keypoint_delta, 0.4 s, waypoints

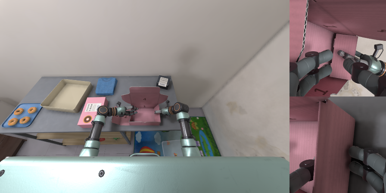R 117 727 347, -48 84 26, 88 46 14, 32, tips 0 -26 145, 12 23 146, -12 23 145. L -64 667 343, 87 40 28, 38 -92 11, 14, tips 0 16 146, 12 -15 147, -12 -15 147. Base. Head 0 55. Camera 761, 1 82 58, 100 -1 0

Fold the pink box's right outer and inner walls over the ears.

R503505505519512499485493492t500511497i500494498m500494499 L499511501505487499497509497t500500500i500485502m500491502 B500501499
